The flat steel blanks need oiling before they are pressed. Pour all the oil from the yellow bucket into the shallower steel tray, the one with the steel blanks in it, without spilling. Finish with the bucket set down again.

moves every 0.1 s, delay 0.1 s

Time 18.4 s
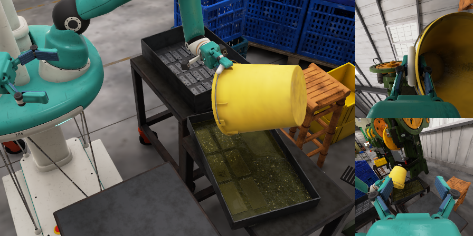C546 R439612388600507500498517402096e330563412 L537670466538479410527596490023e495613518

L508493497501500503500
L514489493503500507500
L519485489504500510500
L521483484505500513500
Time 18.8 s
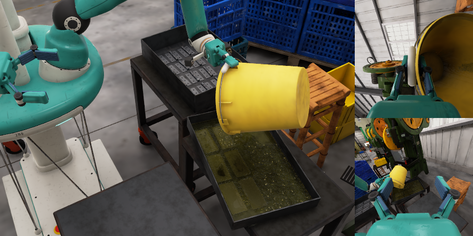C546 R439612388600507500498517402096e330563412 L543667464540487409517598493022e493607516

L520483481506500516500
L517483479507501517500
L512484477507501517500
L507486476507500516500
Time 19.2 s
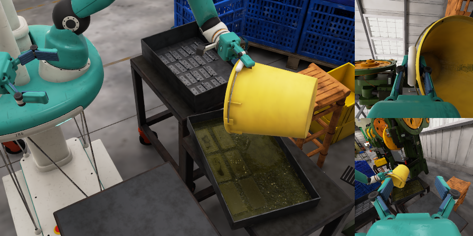C546 R439612388600507500498517402096e330563413 L550660454539507408491599504022e489595509

L502489474507500516500
L497491473507501516500
L493492471507501516500
L489493470507501516500
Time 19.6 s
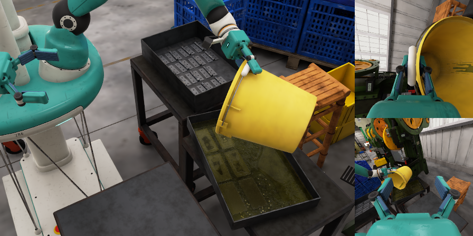C546 R439612388600507500498517402096e330563413 L550657442534527410466593515022e484587503

L486495469506501517500
L482498468507501517500
L478499467507501516500
L474501466507500516500
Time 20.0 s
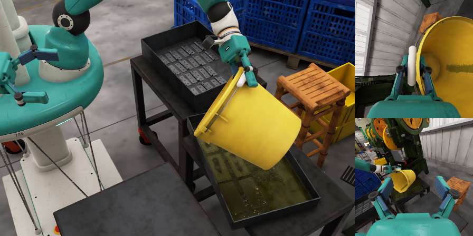C546 R439612388600507500498517402096e330563413 L542657428524544414443579525022e479582497

L472502465507500516500
L469504465508501516500
L466506465508501517500
L464509464508500517500
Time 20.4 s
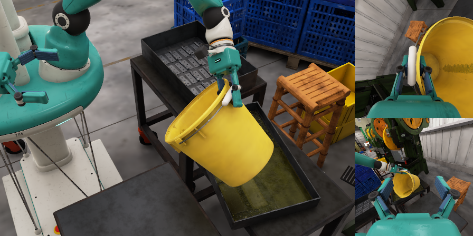C546 R439612388600507500498517402096e330563413 L529660412510559420426559534022e477579490

L462510463508500517500
L461511464508501516500
L460513465508501516500
L460514466508500515500
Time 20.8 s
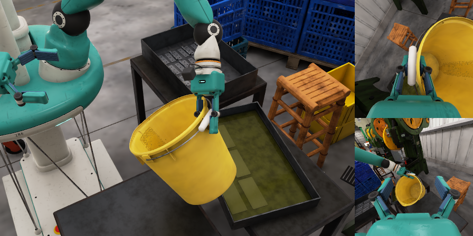C546 R439612388600507500498517402096e330563413 L513666396494569428415535540022e477581480

L460515467508500515500
L460516468508501515500
L460518469508501515500
L460520470507501515500
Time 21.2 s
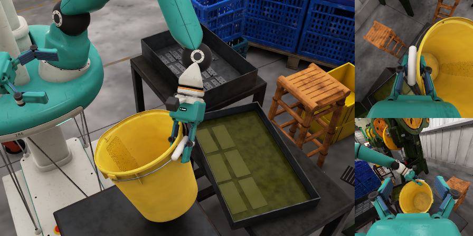C546 R439612388600507499498517402096e330563413 L496674382478574437411510544022e478586466

L460521471507501515500
L461522472507502514500
L464523474507502513500
L470522479505501510500
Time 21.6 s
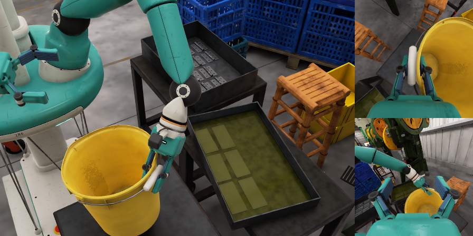C546 R439612388600507499498517402096e330563413 L480684369461574446412487546022e478596452

L478520484504500508500
L486518490502500505500
L492516495501501503500
L496513499501501502500
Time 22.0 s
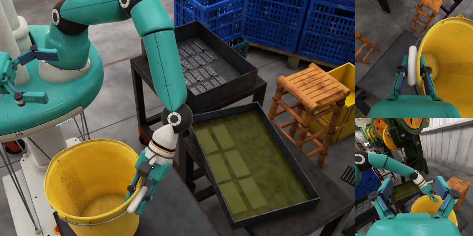C546 R439612388600507500498517402096e330563413 L473693363455573449414479546022e478604444

L498510500
L499507500
L499504501501500502500
L499501501
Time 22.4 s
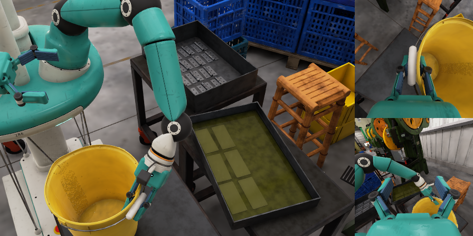C546 R439612388600507500498517402096e330563413 L472697363454573449414478546022e479607443

hold
hold
hold
L500498501
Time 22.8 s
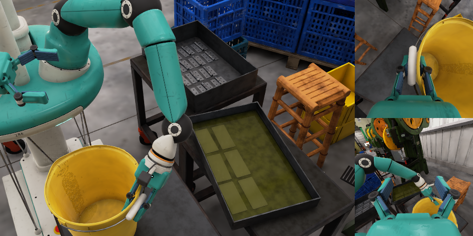C546 R439612388600507500498517402096e330563412 L472698363454573450414477546022e479607443

hold
hold
L500498502
hold
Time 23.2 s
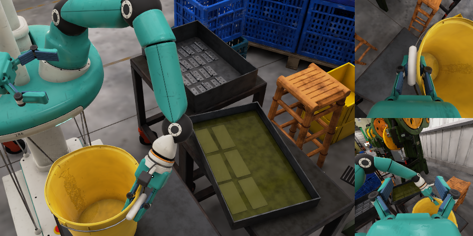C546 R439612388600507500498517402096e330563412 L472698363454573450414477546022e479607443

L500498501
L500498500501500502500
hold
L500499501500499500536
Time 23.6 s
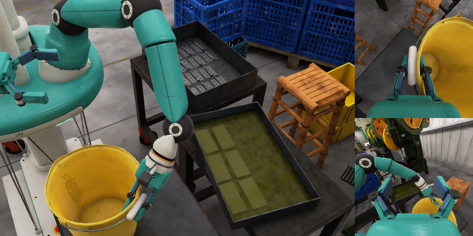C546 R439612388600507500498517402096e330563413 L472698363453573450415476546022e479608443

hold
L499498501
hold
hold
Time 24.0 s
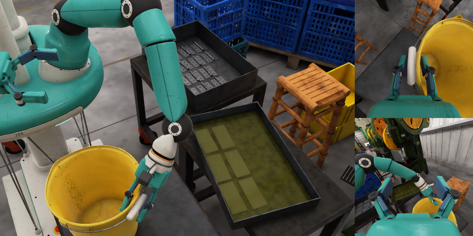C546 R439612388600507500498517402096e330563412 L472698363454573449414477545046e479607443

hold
hold
hold
L500496501
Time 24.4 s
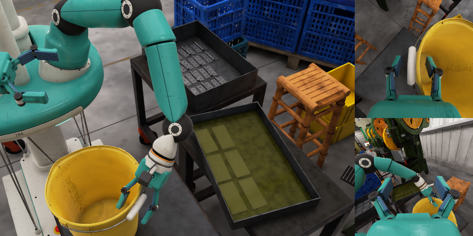C546 R439612388600507500498517402096e330563412 L472698363454573450414477545058e479607443

L501490502
L502481505500500500511
L504470511
L507462517500501500520
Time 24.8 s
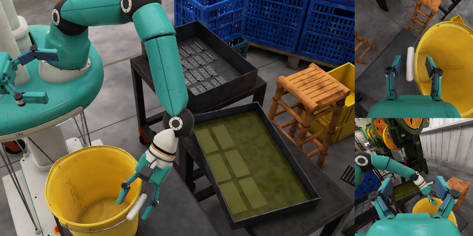C546 R439612387600507500498517402096e330563412 L473691366454573449414477545061e478602446

L509459523
L509461526500500500517
L509464528
L508470526500500500513
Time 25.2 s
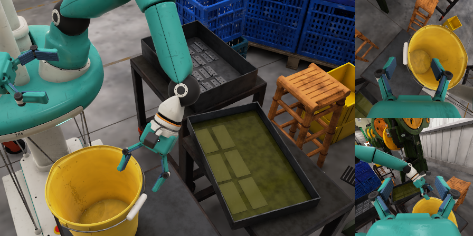C546 R439612388600507500498517402096e330563412 L477674376454573449414477545087e477590458

L506479520
L503488512
L501495505
hold
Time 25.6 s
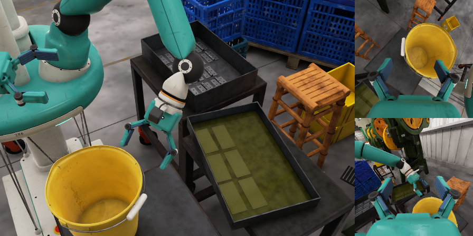C546 R439612388600507500498517402096e330563412 L479669382454573449414477545096e476585463

hold
hold
hold
hold
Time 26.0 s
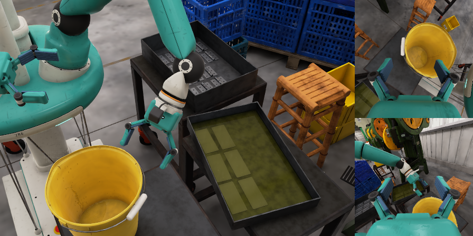C546 R439612388600507500498517402096e330563413 L479669382454573449414477545096e476585463

hold
hold
hold
hold
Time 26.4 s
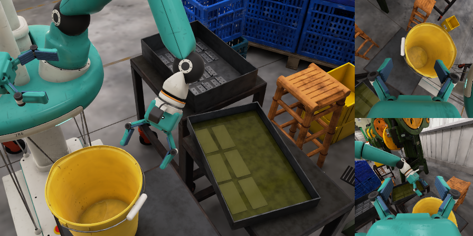C546 R439612388600507500498517402096e330563413 L479669382454573449414477545096e476586463

hold
hold
hold
hold
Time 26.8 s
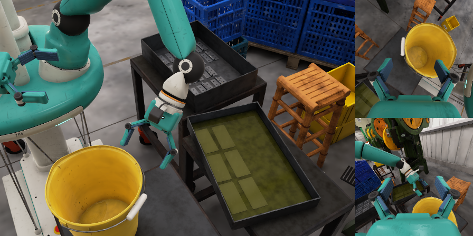C546 R439612388600507500498517402096e330563413 L479669382454573449414477545096e476586463

hold
hold
hold
hold
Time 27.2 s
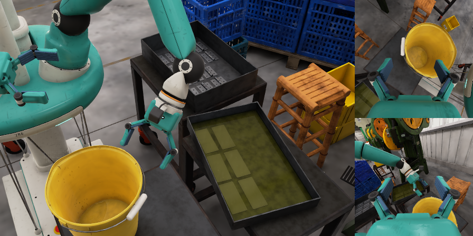C546 R439612388600507500498517402096e330563413 L479669382454573449414477545096e476586463

done
